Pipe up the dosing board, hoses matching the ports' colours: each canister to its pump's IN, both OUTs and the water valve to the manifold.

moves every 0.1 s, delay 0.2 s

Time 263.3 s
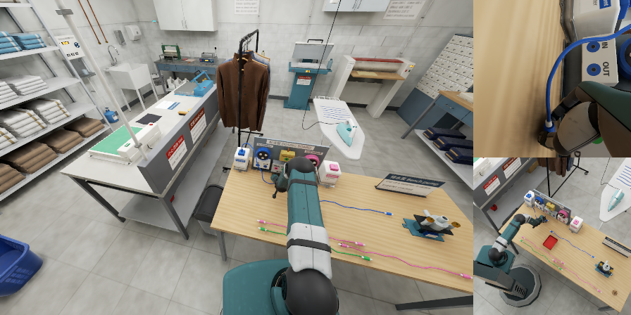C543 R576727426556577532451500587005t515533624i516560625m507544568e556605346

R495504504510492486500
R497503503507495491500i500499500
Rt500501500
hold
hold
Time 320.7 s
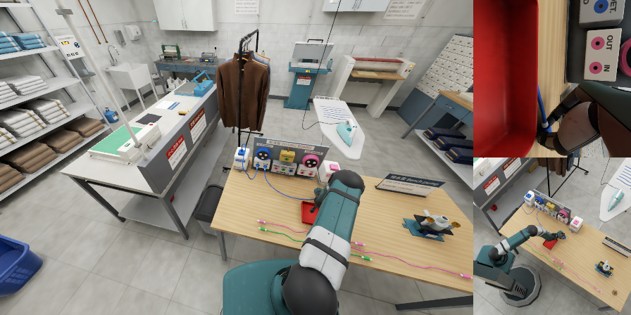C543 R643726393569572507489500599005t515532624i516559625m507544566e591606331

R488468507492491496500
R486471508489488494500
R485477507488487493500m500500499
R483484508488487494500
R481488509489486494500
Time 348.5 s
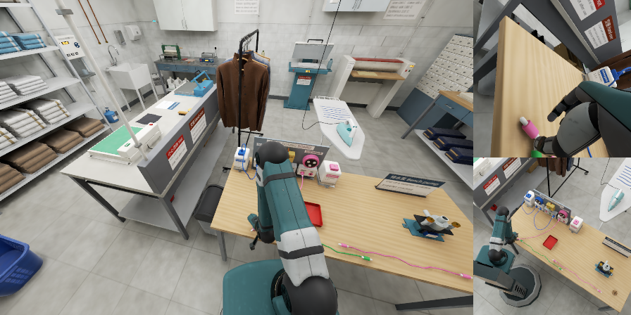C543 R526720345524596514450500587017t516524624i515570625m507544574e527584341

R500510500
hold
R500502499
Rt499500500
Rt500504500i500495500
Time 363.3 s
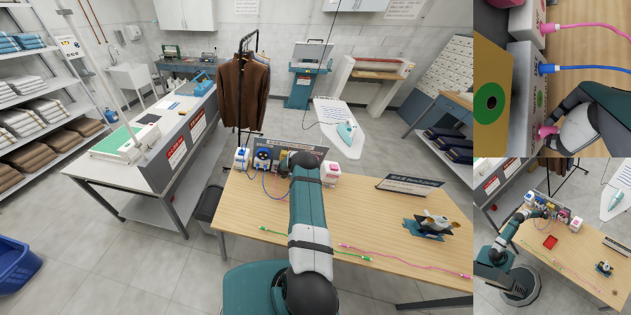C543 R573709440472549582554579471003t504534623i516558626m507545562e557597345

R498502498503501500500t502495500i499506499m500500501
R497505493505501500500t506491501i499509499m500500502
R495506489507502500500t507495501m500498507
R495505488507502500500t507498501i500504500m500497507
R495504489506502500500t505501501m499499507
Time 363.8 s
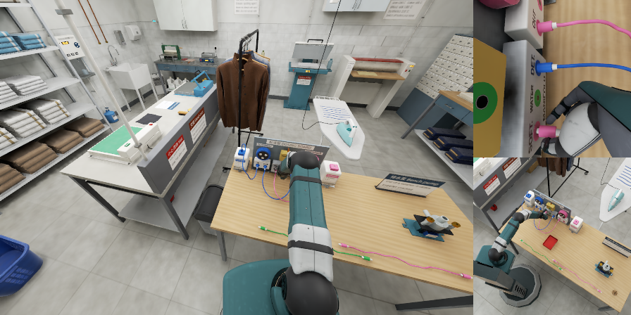C543 R572709438473545585553580474014t508526623i515566625m507545564e557596344

R496502490506501500500m499501504
R498501493i500499500m499501503
R499501497t501500500m500500502
Rm500500502
hold
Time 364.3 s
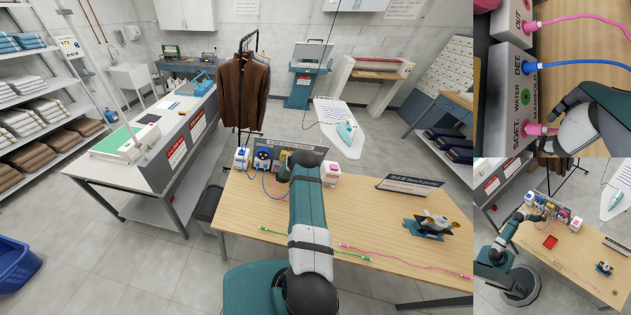C543 R570710434475537589553583481014t515526624i515568625m506543573e556594344

Rt501506500i500495500
Rt500502500i500496500
Rt501512497i501489497m500500499
Rt500504500i500496500m500500501
Rm500500501
Rt500499501i500500501
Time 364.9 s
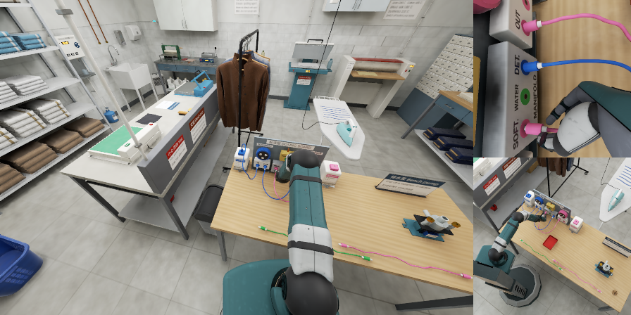C543 R570710434475537589553583481002t516535623i516559624m506543574e556594344

Rt500502501i500497501
Rt501510497i502490497m500500498
Rt501515495i502486495m500500497
Rt501511497i501491497m500500497
Rt501511497i501490497m500500497
Rt502515495i503486495m500500497
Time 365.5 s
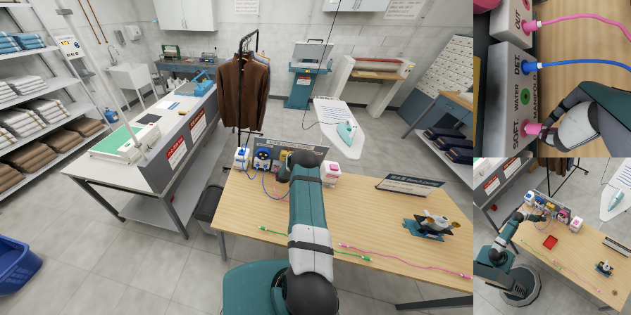C543 R570710434475537589553583481000t515537624i516556625m506544572e556594344

Rt501514495i502487495m500500497
Rt501512496i501489496m500500497
Rt501509497i501491497m500500497
R500501501t501510497m500500497
R500499503t502518493i503483493m500500497
R500497507t503522491i504479491m500501498
R501497509t503522491i504479490
R501497510t504522491i505478490
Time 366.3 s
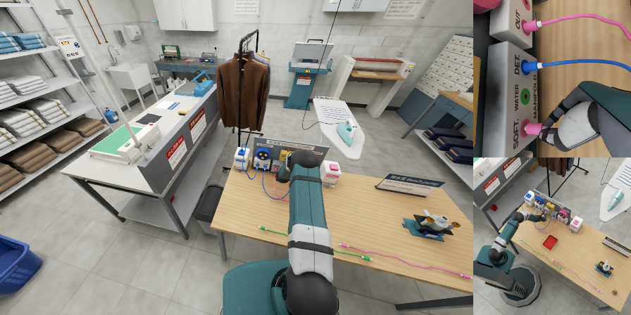C543 R570710434475537589553583480000t514538624i516556625m506544565e556594344

R501497510t504523490i504477489
Rt505524490i505476489
Rt505525489i505475488
Ri505474487m500500499
Rt506526488i506473486
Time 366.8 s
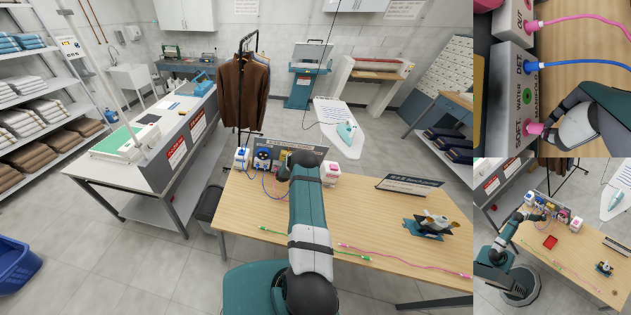C543 R570709435474538589552583479000t513539623i516556625m506545564e556594345

R502497511t506527487i506472485
R503496513
R503495515
R502495516
hold
hold
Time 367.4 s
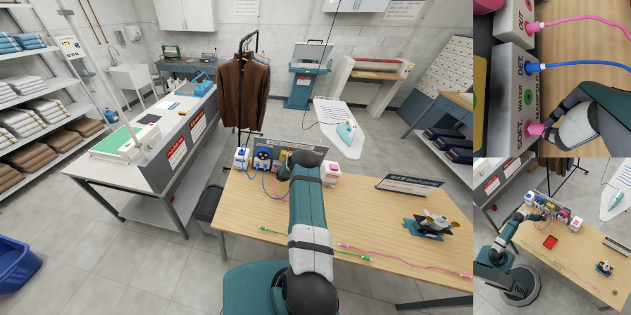C543 R571709436475539589552582479000t512540623i516556625m506545564e556594345

hold
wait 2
R500500506t505521491i504478490m500500499
R500501500t505516494i503482493
R500502498t504512496i502486495
R500502497501500500500t504510497i502489496
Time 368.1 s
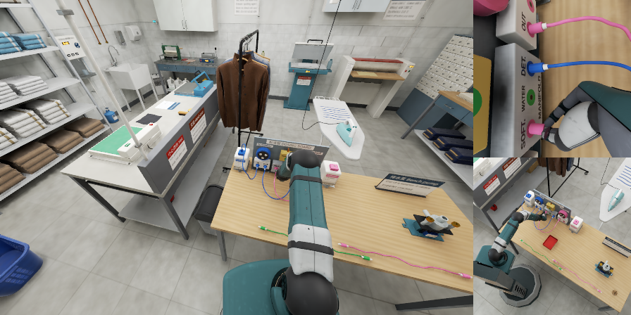C543 R571708436475538589553583480000t512540623i516556625m506545563e556594344

Rt503508498i501492498
Rt502506498i501494498
Rt502505499i501496499m500500501
Ri501495499
Rt501505499m500500502
Rt500501499i500500499m500499503
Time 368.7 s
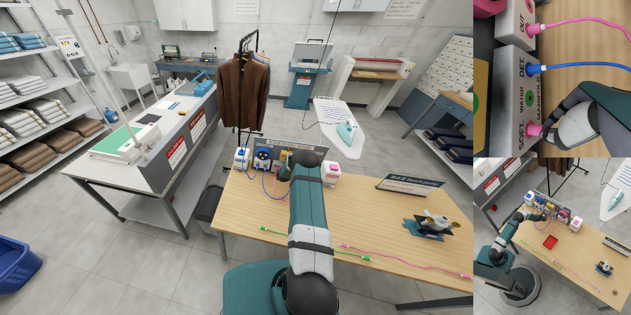C543 R571708435475537589553583480000t515538624i517555625m506545563e556594344

R500501500t500492500i499508500m500498504
R503497496500501500500t500487500i499514500m500499507
R506492490t500487500i499513500m500500504
R506484483500502500500t500492500m500500503
R504478478t500497500m500500502
R498477473499498497500m500500502
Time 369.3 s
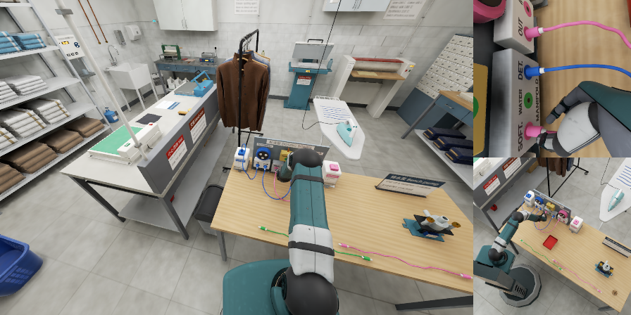C543 R572707433476537590553583480013t515527624i516567625m506543570e557591343

R492481469499493495500m500500502
R488491470498489492500m500500502
R486500473497486490500
R485507476497484489500
R485509477497484489500
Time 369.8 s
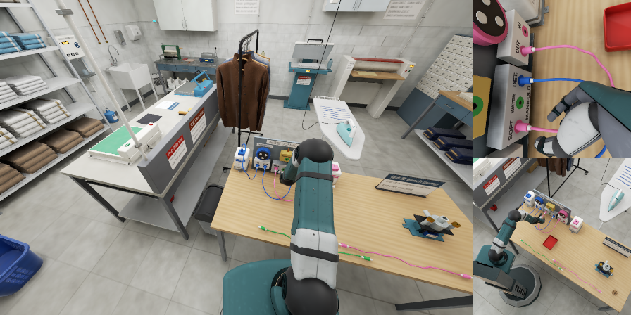C543 R569698417470541586561578484017t515524624i516570625m507543574e556576337

R486509477497485490500
R487509478497485490500
R487510478497484489500
R487510478497484489500
R487509477497484490500
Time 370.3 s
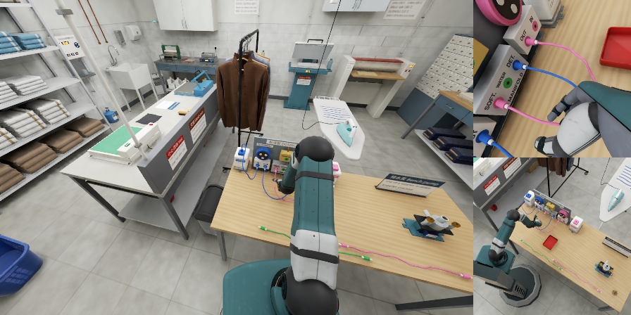C543 R562702405457552573577564500017t515524624i516570625m507543574e555575336

R488509477497484490500
R488509477497484490500
R488509477497484490500
R489509477497484490500
R490508477497484490500
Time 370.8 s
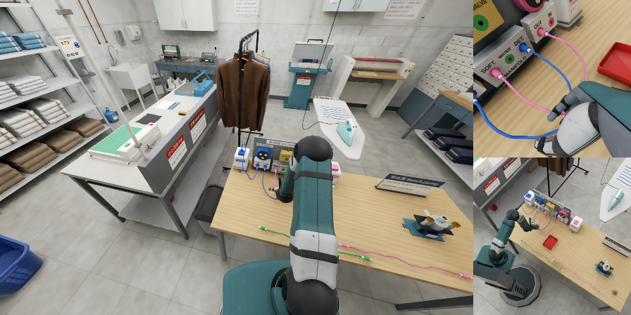C543 R556706394450564558585550518017t515524624i516570625m507543574e554574336

R490508476498484490500
R490507476498484490500
R490507476497484490500
R491506476497484490500
R491506476498484490500
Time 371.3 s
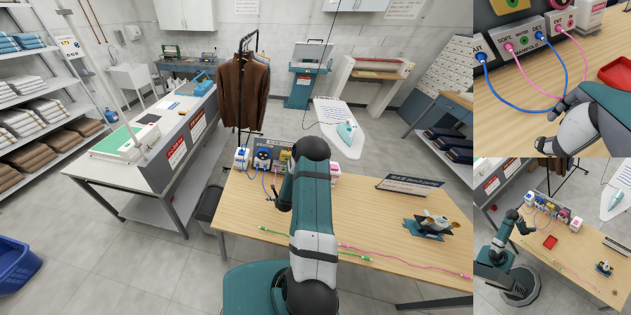C543 R551710381449576540584536540017t515524624i516570625m507543574e553575336

R492506475498484490500
R492506475497484490500
R493505475497484490500
R493504476498484490500
R493504475498484491500
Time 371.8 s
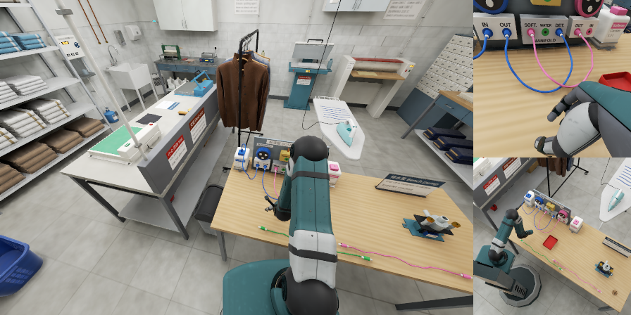C543 R547714366455587521573522564017t515524624i516570625m507543574e551575337

R494503475498484491500
R495502475498484490500
R495502476498484490500
R495502476497484491500
R496501478497486492500
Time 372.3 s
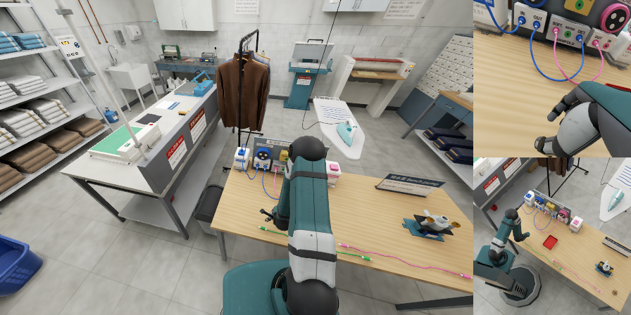C543 R545715352468594506555513582017t515524624i516570625m507543574e550576337

R497500483498488493500
R498501490499493496500
R499501496
hold
hold
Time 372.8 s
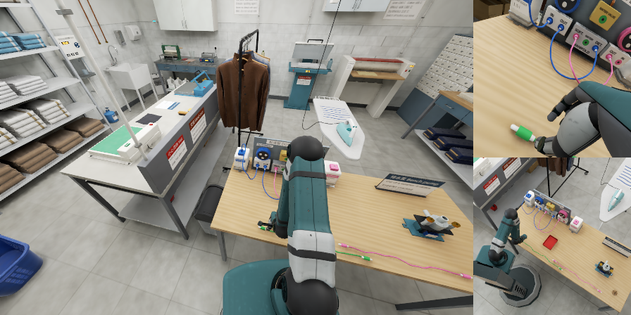C543 R544715344478598498540511591017t515524624i516570625m507543574e549576337

R497509501500499500500
R494516503501498500500
R492520503500497500500
R492520502500497500500
R492518501500497500500
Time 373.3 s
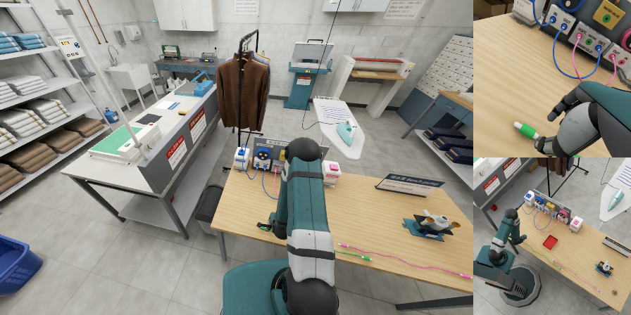C543 R542718344478598498538510592017t515524624i516570625m507543574e548579339

R493515501
R496509500500499500500
R499504500
hold
Ri499499501
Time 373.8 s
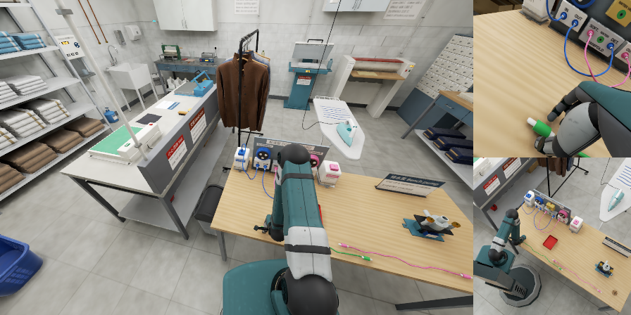C543 R539726345479598497534510593017t515524624i516570625m507543574e546588343

Rt500505500i499497500
Ri500496500
R500502499i500495500
Rt500504500
Rt500504500i500495500
Ri501495500
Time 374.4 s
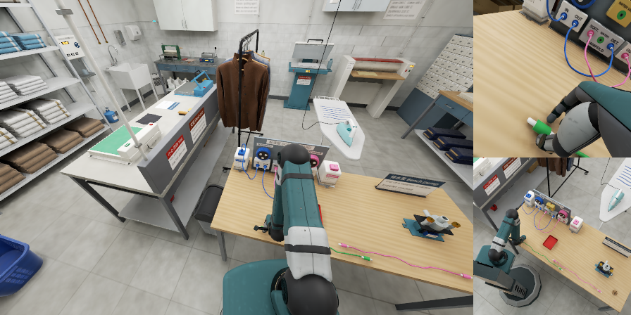C543 R539726345479598497534510593011t515529624i515566625m507543574e546588343

Rt500504500i501495500
Rt500504500i501495500
Rt500502499i500497499
Rt500506498i500493498m500500498
Rt500510497i501490496m500500497
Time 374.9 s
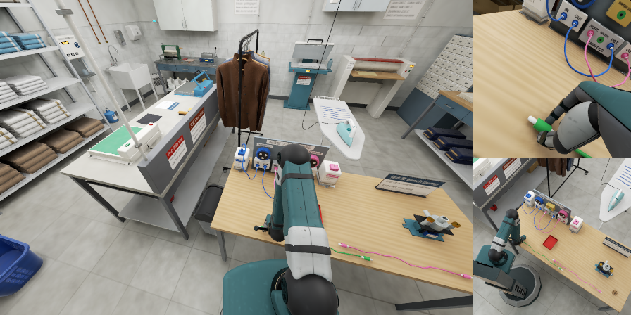C543 R539726345479598497534510593005t516533625i516561626m507543574e546588343

Rm500500497
Rt501511497i502490497m500500497
Rm500500497
Rm500500497
hold
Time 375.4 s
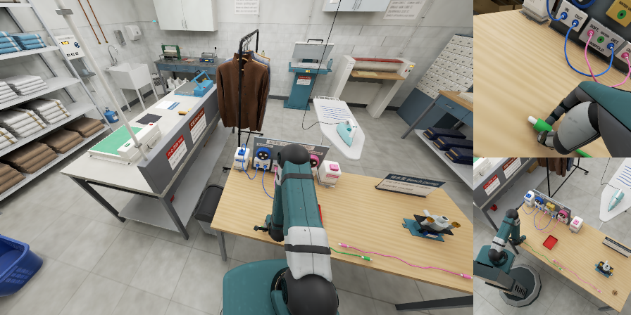C543 R539726345479598497534510593004t515533624i516560625m507543571e546588343

Rt501510497m500500497
R500502500501501501500
R501503501502505503500t501507498i501492498m500500497
R502504503504510506500t501506498i501493498m500500497
R503504504505514508500i500495498m500501498
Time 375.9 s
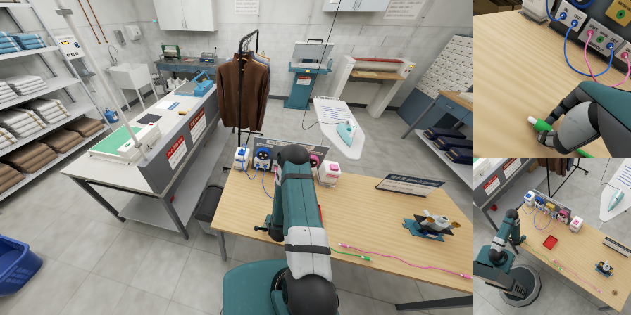C543 R539726345478597498536510593004t515533624i516560625m507544566e546588343

R503505505506515509500t501506499i500497499m500501500
R503505505507516510500
R503505505509515510500i500499500m500500502
R504505505510515510500
R504505506510514510500m500500502
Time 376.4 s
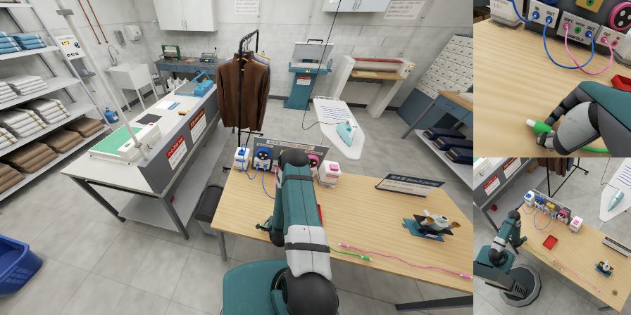C543 R540726347465592515556508583006t515530625i516557625m507544564e548593345

R503505506511513510500t501507498
R503505506512512510500m500500502
R503506506513511510500
R504506507514510510500i500499500
R504506507515510510500
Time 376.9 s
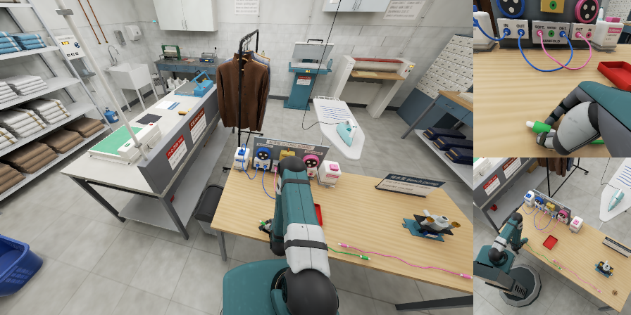C543 R541726351455579543573504568006t516531625i516558625m507544567e550608348

R504506507515509510500
R503506507516507509500
R503506507515506508500
R502504505510504506500
hold
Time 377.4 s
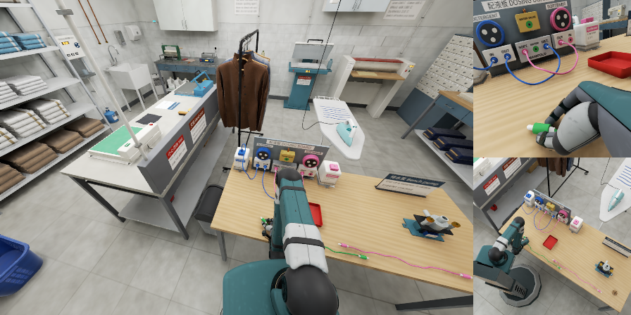C543 R542727354452558566581500558006t516531624i516559625m507544568e551622348

hold
hold
Rt500508498i500496499
R501499501t500514496i501491497
R501491504t501520494i503485495m500500498
R501481507500500501500i503483494m500500497
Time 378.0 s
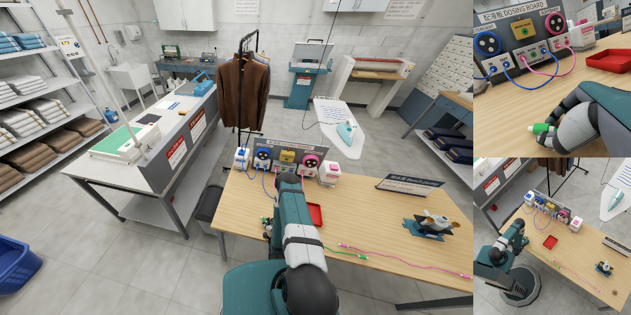C543 R543727355452553570583500556005t516532624i516560625m507544568e551627348

R501471509498502506500i503482493
R501466509496505511500m500500497
R501467509495506514500
R501472511495507516500m500501498
R501476517494508517500
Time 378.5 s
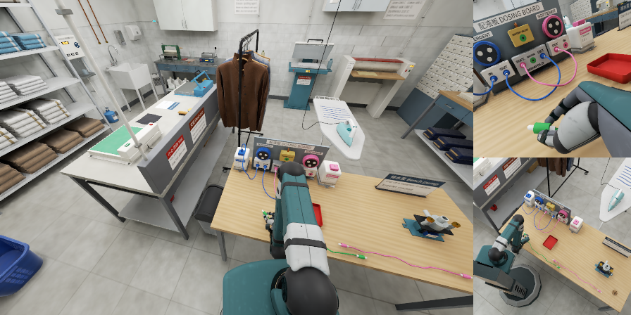C543 R543714359450550570585511552003t516534624i516560626m507544564e551612348

R502478523494509516500
R503479530494509516500
R504480535494510516500
R507484538494511515500
R512489539494511514500
